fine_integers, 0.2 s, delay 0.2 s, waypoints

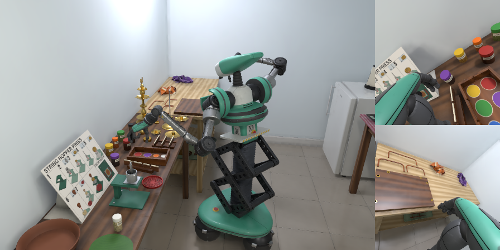R 515 -338 1067, 0 0 -100, 100 0 0, 96, tips 15 -12 123, 21 106 124, 4 106 125, -13 107 122, -28 104 102. L 188 668 954, 2 3 -100, -65 -76 -4, 70, tips 15 -5 124, 24 -89 125, 7 -90 126, -10 -40 66, -21 -40 59. Base. Camera -1210 1427 1748, 72 -57 -41, -62 -78 0
51522,-33836,106664,22218,22205,-4,9600,1495,-1203,12307,2111,10565,12424,395,10633,12532,-1254,10668,12163,-2814,10436,10223,18788,66835,95426,-29056,10811,-174,7008,1480,-459,12423,2385,-8944,12509,653,-8989,12558,-1021,-4010,6596,-2112,-3954,5922,0,0,0

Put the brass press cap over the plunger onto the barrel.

51549,-33829,106640,22219,22206,-8,9600,1492,-1200,12307,2112,10562,12425,393,10631,12533,-1256,10666,12164,-2815,10434,10224,26719,60902,93904,-28708,11834,-372,7026,1464,-473,12425,2382,-8965,12507,648,-8983,12563,-1032,-4116,6474,-2096,-3967,5883,8,-35,-6
